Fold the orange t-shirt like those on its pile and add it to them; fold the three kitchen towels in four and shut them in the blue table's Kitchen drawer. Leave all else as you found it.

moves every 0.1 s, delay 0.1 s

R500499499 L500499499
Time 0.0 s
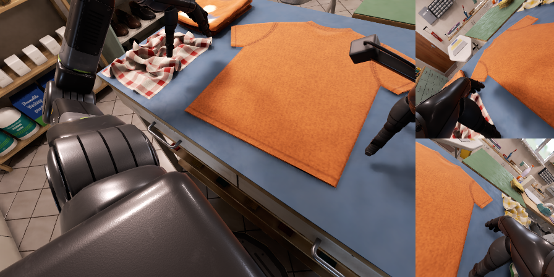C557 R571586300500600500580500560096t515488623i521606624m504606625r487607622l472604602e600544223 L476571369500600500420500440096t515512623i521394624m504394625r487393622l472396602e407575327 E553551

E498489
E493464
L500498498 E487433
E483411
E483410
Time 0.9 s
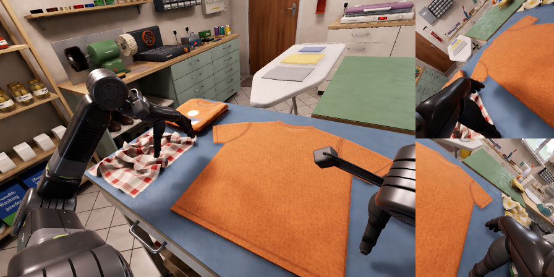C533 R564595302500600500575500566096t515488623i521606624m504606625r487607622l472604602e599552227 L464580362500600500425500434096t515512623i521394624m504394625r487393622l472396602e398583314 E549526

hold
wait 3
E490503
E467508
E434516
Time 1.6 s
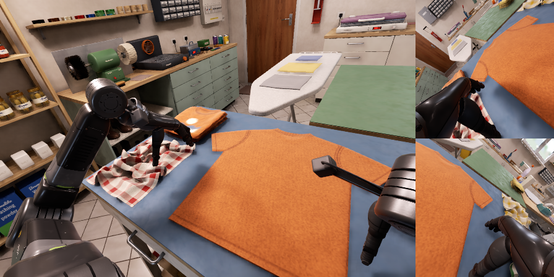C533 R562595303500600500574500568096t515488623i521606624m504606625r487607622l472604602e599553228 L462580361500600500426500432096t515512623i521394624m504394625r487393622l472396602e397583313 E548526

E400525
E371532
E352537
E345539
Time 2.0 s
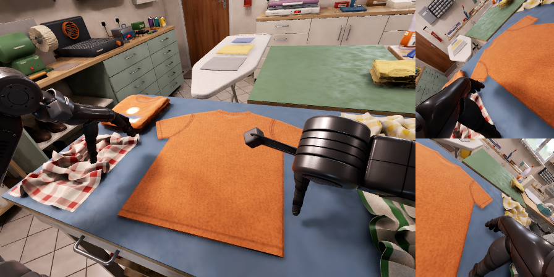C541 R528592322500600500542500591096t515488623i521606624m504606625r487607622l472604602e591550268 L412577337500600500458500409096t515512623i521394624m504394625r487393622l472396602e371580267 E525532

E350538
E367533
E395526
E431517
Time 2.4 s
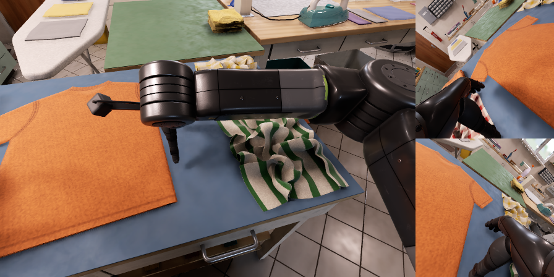C551 R469588324500600500483500599096t515488623i521606624m504606625r487607622l472604602e552546314 L365574271500600500517500401096t515512623i521394624m504394625r487393622l472396602e371577190 E490540

hold
hold
hold
hold
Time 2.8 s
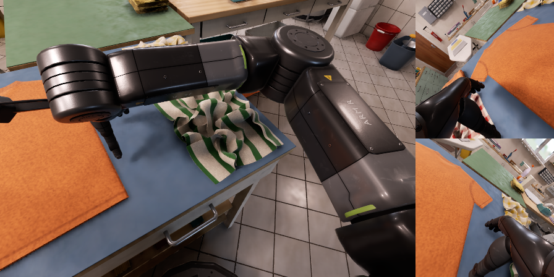C553 R453588318500600500467500594096t515488623i521606624m504606625r487607622l472604602e536546323 L360573248500600500534500406096t515512623i521394624m504394625r487393622l472396602e379576169 E480543

hold
hold
R513483503 L502490505
R524467507 L502482510
R532456511 L503475514
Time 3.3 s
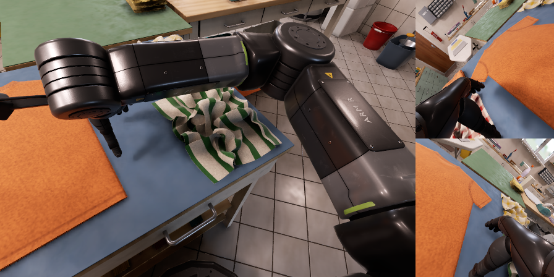C553 R457582319500600500466500594096t515488623i521606624m504606625r487607622l472604602e540543323 L360570249501600500534500406096t515512623i521394624m504394625r487393622l472396602e378573170 E480543

R533458511 L504476514
R532457511e531470497 L503476514
R531458510500500500500e532469495 L503477513
R531456510 L503476513
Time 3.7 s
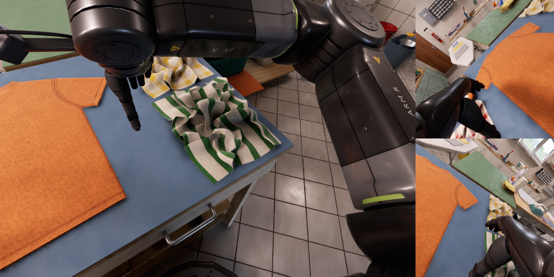C553 R469566323500600500466500594096t515488623i521606624m504606625r487607622l472604602e552532323 L360561255500600500534500406096t515512623i521394624m504394625r487393622l472396602e373564174 E480543

R529460509 L503478513500500501500
R520473506 L502484509
R509489502
R502498500
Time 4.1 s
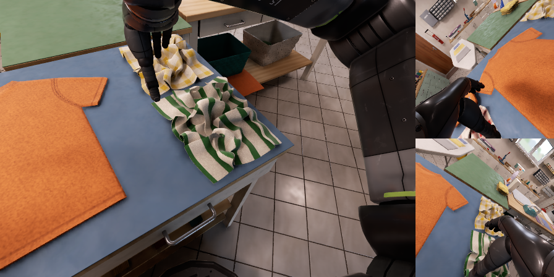C553 R476555326500600500466500594096t515488623i521606624m504606625r487607622l472604602e559527321 L361555259500600500534500406096t515512623i521394624m504394625r487393622l472396602e371557177 E480543

hold
hold
hold
hold
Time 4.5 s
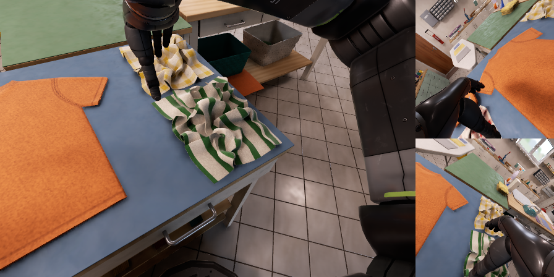C553 R476555326500600500466500594096t515488623i521606624m504606625r487607622l472604602e560527321 L361555258500600500534500406096t515512623i521394624m504394625r487393622l472396602e371557177 E480543

R502498499 L503497499
R503498499
hold
L502498499
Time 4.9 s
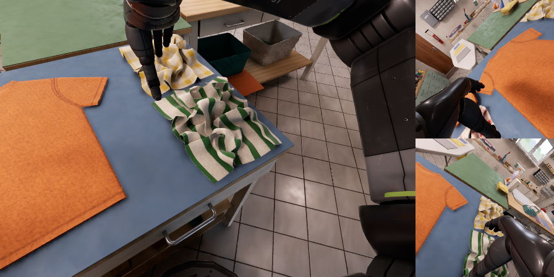C553 R477555326500600500466500594096t515488623i521606624m504606625r487607622l472604602e560527321 L361555258500600500534500406096t515512623i521394624m504394625r487393622l472396602e371557177 E480543

hold
hold
B500502502
B498510512
B495523528
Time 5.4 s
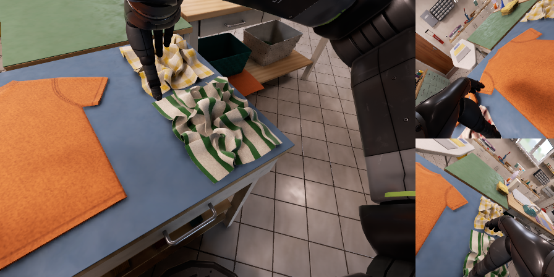C553 R477555326500600500466500594096t515488623i521606624m504606625r487607622l472604602e559527320 L361555258499600500534500406096t515512623i521394624m504394625r487393622l472396602e370557176 E480543

B491537546
R495498495 B488548558
B486552563
B487551561
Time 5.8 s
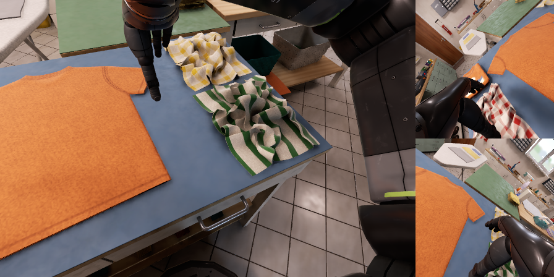C553 R476555325500600500466500594096t515488623i521606624m504606625r487607622l472604602e560527321 L361555258500600500534500406096t515512623i521394624m504394625r487393622l472396602e372558177 E480543

B488545555
B492534542
B495519524
hold
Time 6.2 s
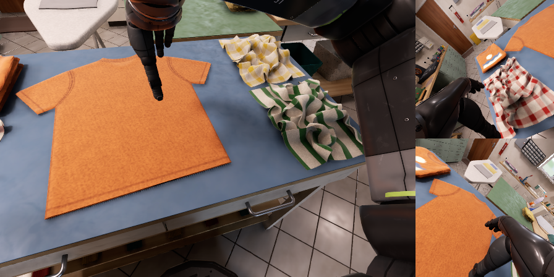C553 R478555326500600500466500594096t515488623i521606624m504606625r487607622l472604602e562528322 L362555259500600500534500406096t515512623i521394624m504394625r487393622l472396602e373557178 E480543

hold
hold
hold
hold
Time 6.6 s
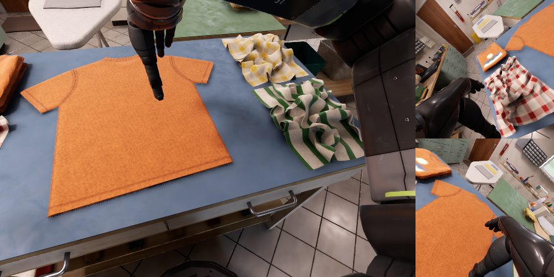C553 R477555326500600500466500594096t515488623i521606624m504606625r487607622l472604602e559527321 L361555258499600500534500406096t515512623i521394624m504394625r487393622l472396602e371557177 E480543

hold
hold
hold
hold
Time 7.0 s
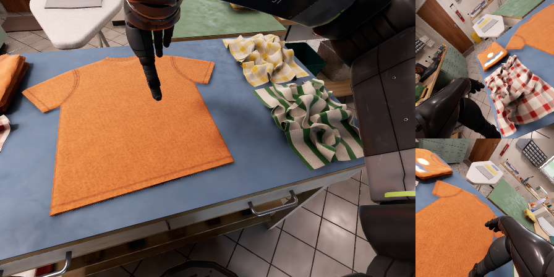C553 R477555326500600500466500594096t515488623i521606624m504606625r487607622l472604602e560527321 L361555258500600500534500406096t515512623i521394624m504394625r487393622l472396602e371557177 E480543

hold
hold
E509501
E533503
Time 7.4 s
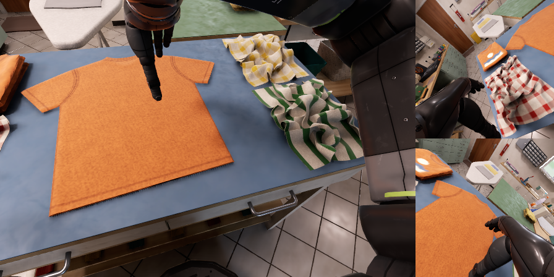C553 R477555326500600500467500594096t515488623i521606624m504606625r487607622l472604602e560527321 L361555259500600500533500406096t515512623i521394624m504394625r487393622l472396602e371557178 E480543

E565507
E592509
E601510
E586508
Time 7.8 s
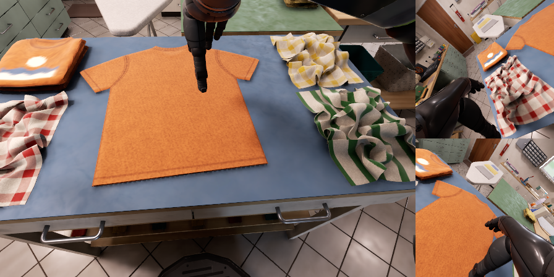C555 R507554328500600500496500600096t515488623i521606624m504606625r487607622l472604602e585526299 L377554298500600500504500400096t515512623i521394624m504394625r487393622l472396602e362556218 E498545

E555505
hold
hold
hold
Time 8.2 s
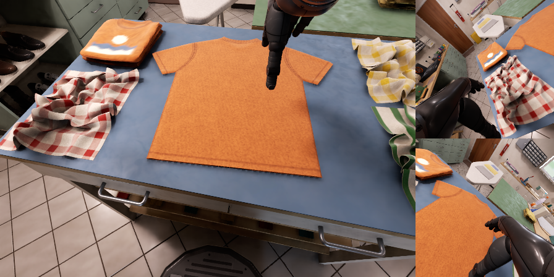C556 R525553325500600500515500599096t515488623i521606624m504606625r487607622l472604602e596526282 L392554320500600500485500401096t515512623i521394624m504394625r487393622l472396602e362556244 E508546

hold
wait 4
L499499500500500499500
L496499501501500498500
L494500503501501497500
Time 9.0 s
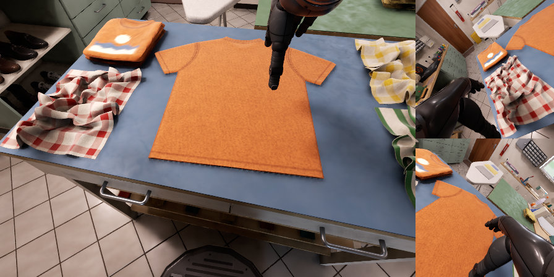C556 R526553325500600500515500599096t515488623i521606624m504606625r487607622l472604602e596526281 L391554321501600500485500401096t515512623i521394624m504394625r487393622l472396602e362556244 E509546

L492500504502501496500
L490501505502501495500e501511500
L488502506503501494500e502515502
L488503508504502493500e502515502
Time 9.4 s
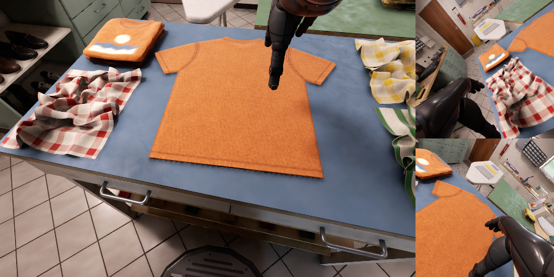C556 R526553325500600500515500599096t515488623i521606624m504606625r487607622l472604602e596526281 L387555323508600503484504401096t515512623i521394624m504394625r487393622l472396602e363560244 E509546

L487505510504503492500e503516503
L487507512504503492500e504518507
L487507515505503491500e505519508
L488509518506504491500e505518508
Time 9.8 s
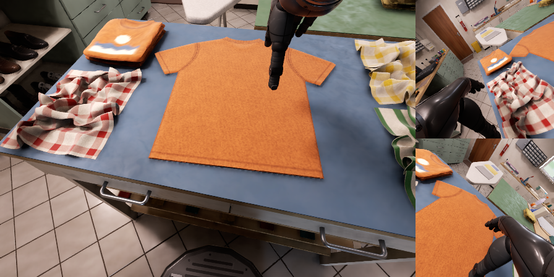C556 R526553325500600500515500599096t515488623i521606624m504606625r487607622l472604602e597526282 L383558329519598508481511403096t515512623i521394624m504394625r487393622l472396602e364566246 E509546

L490510521507505490500e507519512
L492512523507505490500e508520516
L496512527508505490500e510520520
L499513530508506491500e511518523
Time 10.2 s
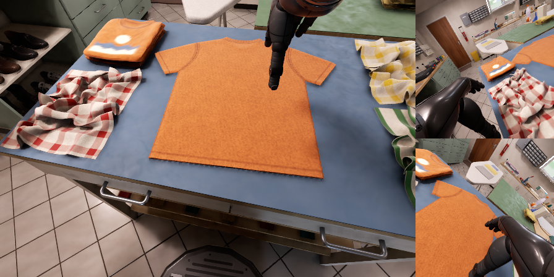C556 R526553325500600500515500599096t515488623i521606624m504606625r487607622l472604602e597526281 L380562338533593514476523406096t515512623i521394624m504394625r487393622l472396602e367573252 E509546

L504511534509507491500e513515526
L509510537510507492500e515513529
L514508540510508493500e517511532
L521508542510509494500e518507535
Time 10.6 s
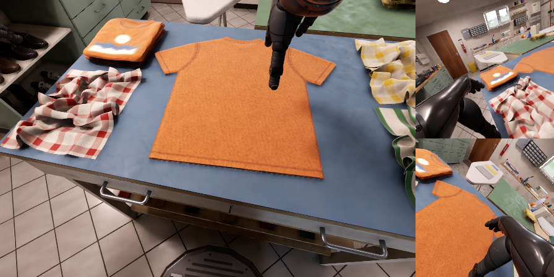C556 R526553325500600500515500599096t515488623i521606624m504606625r487607622l472604602e597526281 L383567353545587521470537412096t515512623i521394624m504394625r487393622l472396602e373578263 E509546

L529511543508510496500
L541515544507513498500
L554520542505517500500e530501544
L566521540504520503500e534496545
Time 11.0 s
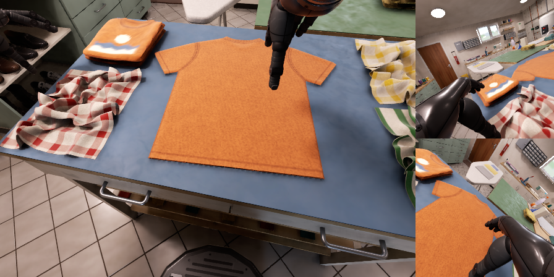C556 R526553325500600500515500599096t515488623i521606624m504606625r487607622l472604602e597526281 L398572370552583520457546422096t515512623i521394624m504394625r487393622l472396602e382579279 E509546

L573517536505522506500e536490545
L577510531506523508500e539484544
L577505526506523510500e540478541
L573500521506522512500e540473537
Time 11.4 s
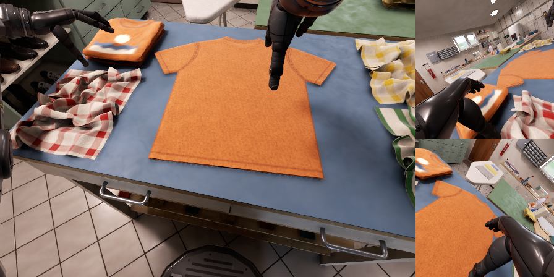C556 R526553325500600500515500599096t515488623i521606624m504606625r487607622l472604602e596526281 L427578383548587510431545443096t515512623i521394624m504394625r487393622l472396602e397574295 E509546

L566498515507520514500e537472532
L558494511508519515500e536470527
L549491508508517515500e534468522
L542489506508516515500e533467519
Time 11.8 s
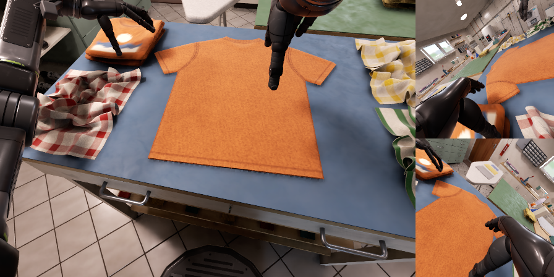C556 R525553325500600500515500599096t515488623i521606624m504606625r487607622l472604602e596526281 L449577388532594507411533468096t515513623i521394624m504394625r487393622l472396602e411562306 E509546

L535487504508514514500e530469514
L529485503508512514500e527470512
L523484502507510513500e525471508
L518484501507509512500e523475507
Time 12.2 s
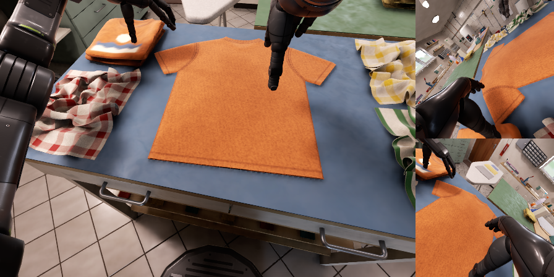C556 R525553325500600500515500599096t515488623i521606624m504606625r487607622l472604602e596526281 L460573390516598513402517486096t515513623i521394624m504394625r487393622l472396602e421550311 E509546

L514485501506508510500e521477504
L510487500505506508500e517481503
L507488500504504507500e514484501
L505490499503503505500
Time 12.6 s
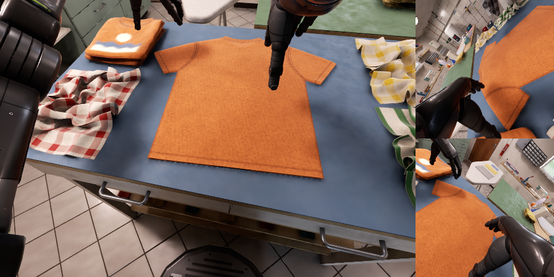C556 R525553325500600500515500599096t515488623i521606624m504606625r487607622l472604602e596526281 L464568391505598519400506496096t515513623i521394624m504394625r487393622l472396602e427543312 E509546

L503494499502502503500
hold
hold
hold
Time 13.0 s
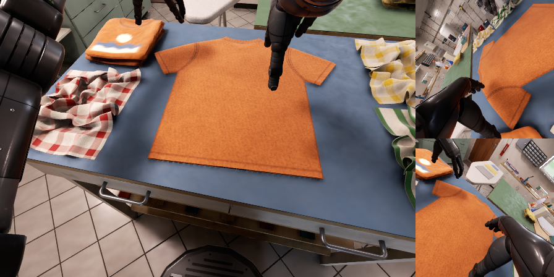C556 R525553325500600500515500599096t515488623i521606624m504606625r487607622l472604602e596526281 L465566392503598520400504498096t515513623i521394624m504394625r487393622l472396602e429541312 E509546

hold
hold
L500499497
L499499497
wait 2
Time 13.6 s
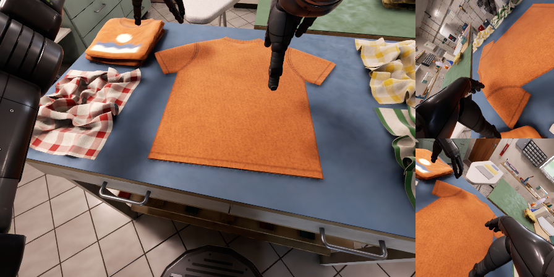C556 R525553325500600500515500599096t515488623i521606624m504606625r487607622l472604602e596526281 L464566392503598520400504498096t515513623i521394624m504394625r487393622l472396602e428541312 E509546

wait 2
R499500498499500501500
R495502496498500504500
R491505494496499507500e501505501
R486507491494499510500e502506501
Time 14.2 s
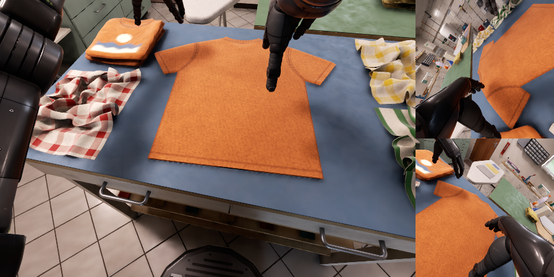C556 R523555324495600497515503599096t515488623i521606624m504606625r487607622l472604602e596527281 L464566392503598520400504498096t515513623i521394624m504394625r487393622l472396602e428541312 E509546

R482509487491499513500e502507501
R477510484489500516500e502509502
R472509480486500520500e504510501
R469508476483501523500e503513502
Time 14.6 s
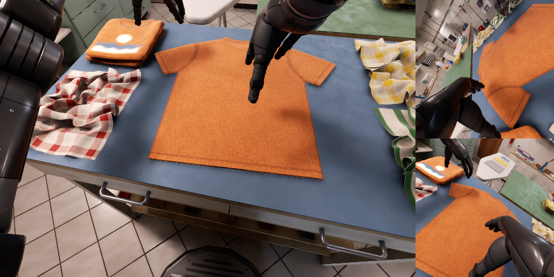C556 R514558318475595483512520597096t515488623i521606624m504606625r487607622l472604602e597529282 L464566391503598520400504498096t515513623i521394624m504394625r487393622l472396602e428542312 E509546

R466504473480502526500e503515502
R464499470476504528500e503516502
R463492467472506530500e504516501
R463484467468508532500e504518501
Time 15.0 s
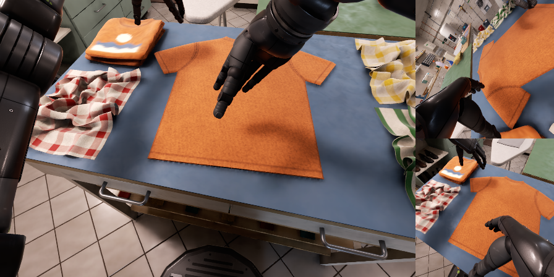C556 R498558306443571459503552586096t515488623i521606624m504606625r487607622l472604602e598535282 L464566392503598520400504498096t515513623i521394624m504394625r487393622l472396602e428541312 E509546

R465476468464509532500e504519501
R468468471459511533500e505521500
R473459478455513533500e504522500
R479452486450514532500e505523499
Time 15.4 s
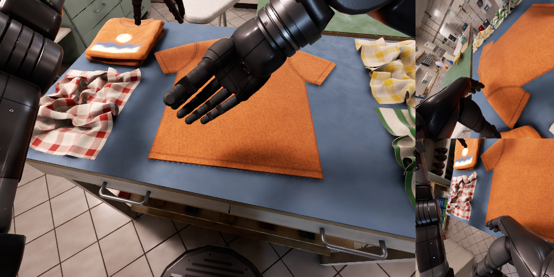C556 R484544294416513447482585549096t515488623i521606624m504606625r487607622l472604602e600542282 L464566392503598520400504498096t515513623i521394624m504394625r487393622l472396602e428541312 E509546

R486448497446515531500e504524499
R493447509442515530500e505525498
R502450521438515529500e505526497
R509457534434514527500e505526496
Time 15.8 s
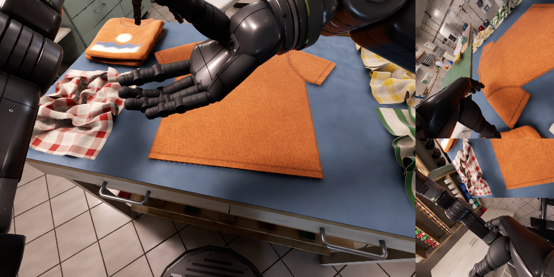C556 R480522298416449481450586487096t515488623i521606624m504606625r487607622l472604602e602550282 L464566391503598520400504498096t515513623i521394624m504394625r487393622l472396602e428541312 E509546

R516467545432512525500e504526495
R520479553431511525500e502526496
R520491557431510523500e501523497
R516501556433509521500e497517501
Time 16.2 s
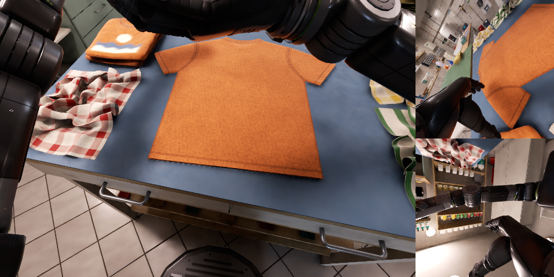C556 R488513320438439550424528441096t515488623i521606624m504606625r487607622l472604602e603559280 L464566391503598520400504498096t515513623i521394624m504394625r487393622l472396602e428542312 E509546

R508508551436508519500
R498515543439508516500
R489520533443507511500e482496513
R483525521447506507500e479492514
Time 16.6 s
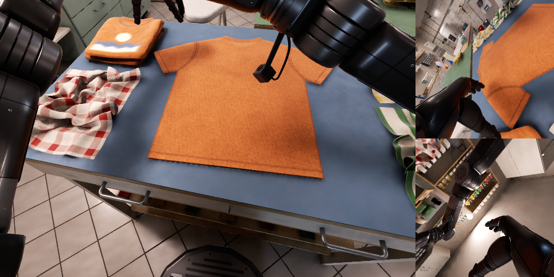C556 R489519340455487588419464454096t515488623i521606624m504606625r487607622l472604602e599560283 L464566391503598520400504498096t515513623i521394624m504394625r487393622l472396602e428541312 E509546

R480531510449505503500e478490514
R480535499452504499500e479489513
R480538490454503496500e479487513
R482538481456503494500e480487511
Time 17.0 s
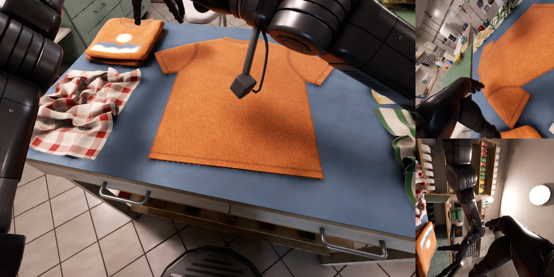C556 R481535341460545580418444491096t515488623i521606624m504606625r487607622l472604602e591556288 L464566391503598520400504498096t515513623i521394624m504394625r487393622l472396602e428541312 E509546

R485537473459503491500e480487510
R489534467463502489500e482488508
R492532464467501488500e483489507
R496528463470501488500e484490506 L501499498
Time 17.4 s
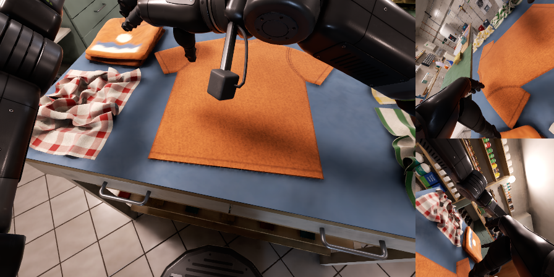C556 R477552329471583547411458519096t515488623i521606624m504606625r487607622l472604602e584552292 L464566392503598520400504498096t515513623i521394624m504394625r487393622l472396602e428541312 E509546

R499523463473501487500e485491506
R502519464477501487500e486492505
R504515467480500487500e487493504
R505511470483500489500
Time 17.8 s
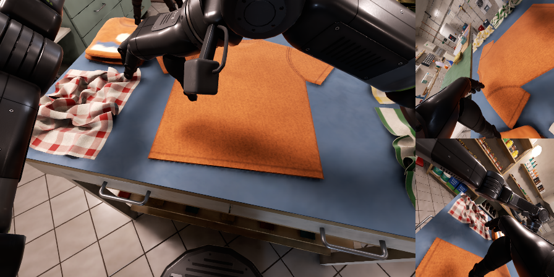C556 R477561314487598518407482531096t515488623i521606624m504606625r487607622l472604602e578548293 L464566392503598520400504498096t515513623i521394624m504394625r487393622l472396602e428541312 E509546

R505508475486500490500
R505505480489500492500
R504503485493499494500
R503502489496499496500
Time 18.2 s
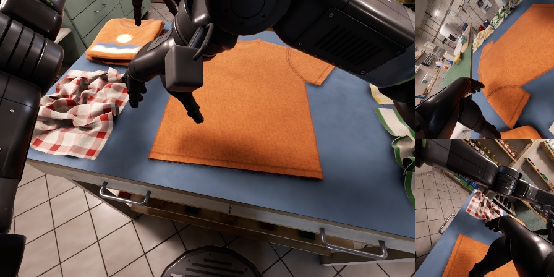C556 R479564306498600502405498532096t515488623i521606624m504606625r487607622l472604602e575546294 L464567392503598520400504498096t515513623i521394624m504394625r487393622l472396602e428542312 E509546

R502500494498500498500
hold
hold
R501499499
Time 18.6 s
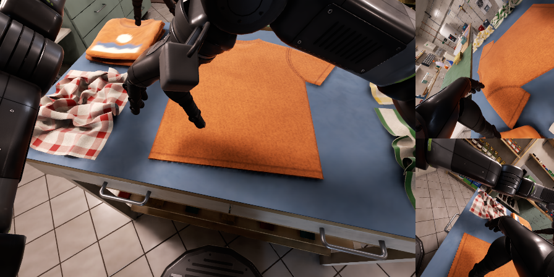C556 R480564304500600500405500532096t515488623i521606624m504606625r487607622l472604602e575546294 L464567392503598520400504498096t515513623i521394624m504394625r487393622l472396602e428542312 E509546

hold
R500501499500499500500t500503501i500497501m500497500r500497500l500498501 L500500498t500497501i500503501m500503500r500503500l500502501
R494508499500497500500t500505501i500495501m500495500r500495500l500497502 L499505499502500500500t500495501i500505501m500505500r500505500l500503502
R488515499500495500500t500507501i500493501m500492500r500492500l500495503 L498511501503500500500t500492501i500507501m500508500r500508500l500505503
R484518499500494500500t500506500i500494500m500489500r500490500l500493504 L496515502504500500500t500493501i500506500m500511500r500511500l500507503
R484518500500494500500t500508500i500493500m500493500r500493500l501491504 L496514502504500499500t500492500i500507500m500507500r500507500l501509504
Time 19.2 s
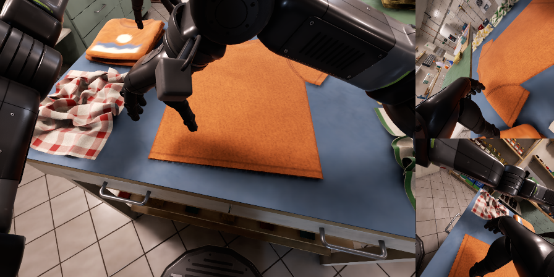C556 R476569304500600500404500527088t515495624i521598625m504598625r488598622l472599605e572549295 L463571393503597523400504498087t516505624i521402625m504402625r488402622l472401605e425545312 E509546

R487517499500493500500t500511500i500489500m500491500r500491500l501491504 L497513501504500499500t499489500i500511500m500509500r500509500l501508503
R489516498500493501500t500513500i500488500m500493500r500488500l500491503 L498512500504500499500t500489500i500512500m500507500r500507500l500508503
R492514499500494501500t500513500i500488500m500489500r500488500l500492501 L499512500504500500500t500488500i500511500m500511500r500511500l500510502
R493514499500495500500t500511500i500489500m500488500r500489500 L498512499504500500500t500489500i500511500m500512500r500512500
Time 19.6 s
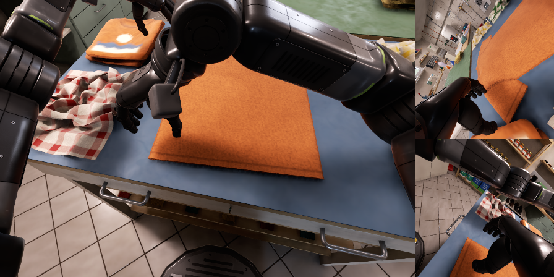C556 R471576304500600499402500518062t515509624i521584625m504587625r488585622l472587610e568554296 L462576394504596528400505498063t515492625i521416625m504413625r488413622l472413609e421551311 E509546

R495513499501496500500t500504500i500498500m500499500r500496500l500496500 L499511499t500496500i500502500m500501500r500506500
R496512499t501513499i500494500m500497500r500496500l500495500 L498510499t501488499i500507500m500503500r500505500l500504500
R498511498t500502500i500496500m500496500r500496500l500495500 L499510499t500498500i500504500m500504500r500503500
R498511498t500503500i500495500m500495500r500495500l500496500 L499510499t500497500i500505500m500505500r500505500l500503500
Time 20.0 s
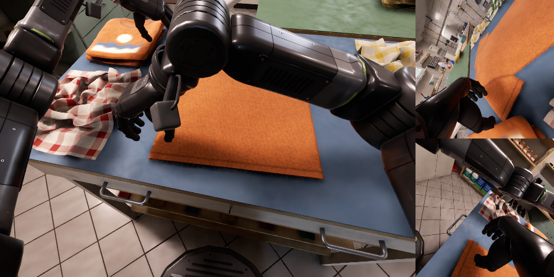C556 R469581304500600500401500514043t516520624i521577626m504581625r488578622l473580609e567557296 L461581394504595530400505498045t516481624i521423626m504420625r488421622l473419610e418555310 E509546

R498510499t499500501i500497500m500495500r500496500l500496500 L499509499t499498500i500503500m500505500r500505500l500503500
R498509499t499503500i500496500m500495500r500496500l500495500 L499509499i500504500m500505500r500505500l500503500
R499508499t500504500m500495500r500497500 L499509499t500497500m500505500l500503500
R499508498t500505500i500496500m500495500r500496500l500495500 L499509499t500497500i500504500m500505500r500504500l500503500
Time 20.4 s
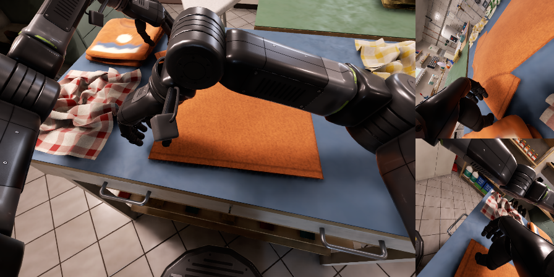C556 R468585304500600500401500515037t515521624i521572626m504574625r488573622l472575609e566559296 L461585394504595530400505498036t515478624i521428626m504426625r488427622l473423610e418557310 E509546

R500508499t500502500m500499500 L500508499m500501500l500505500
R500506499t501509498i500494499m500497499 L500507499t501491498i500507498m500503499
R501503499t500501500i500499500m500497500 L500504499t501484496i500511497m500505498
Rt500505499i500497499m500498499 Li500509498m500506499
